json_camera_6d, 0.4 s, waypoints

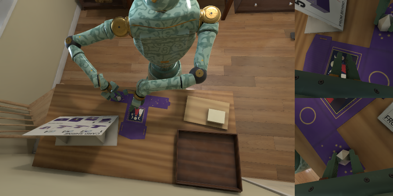R -199 -1 1058, 39 47 79, -57 80 -20, 27. L -103 67 992, -43 61 67, 14 -68 72, 10. Base. Camera 996, -12 -32 -94
{"right": {"position": [-0.199, -0.001, 1.058], "rotation": [0.724, 0.370, -0.581, -0.567, 0.799, -0.198], "gripper": 0.027}, "left": {"position": [-0.103, 0.067, 0.992], "rotation": [-0.894, -0.397, -0.206, 0.139, -0.684, 0.716], "gripper": 0.010}, "base": [0.000, 0.000, 0.000]}

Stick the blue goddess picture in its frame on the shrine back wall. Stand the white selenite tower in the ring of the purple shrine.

{"right": {"position": [-0.193, -0.007, 1.038], "rotation": [0.722, 0.374, -0.582, -0.571, 0.797, -0.196], "gripper": 0.025}, "left": {"position": [-0.087, 0.051, 0.959], "rotation": [-0.896, -0.386, -0.218, 0.141, -0.714, 0.686], "gripper": 0.053}, "base": [0.000, 0.000, 0.000]}
